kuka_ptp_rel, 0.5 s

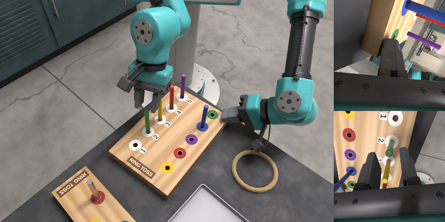R joints -16 58 84 -54 37 -108, 791 -72 145, 34 -9 -94, -27 -96 0, 32. L joints 6 73 50 37 79 -33, 737 146 44, -21 -84 -50, -12 -48 87, 0. Camera 1226 4 691, -60 -4 -80, -7 100 0

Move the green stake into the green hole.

R: PTP_REL {A1 1.41, A2 2.78, A3 0.70, A4 -4.65, A5 -2.57, A6 4.26}
R: GRIP(20.7)
L: GRIP(0.3)
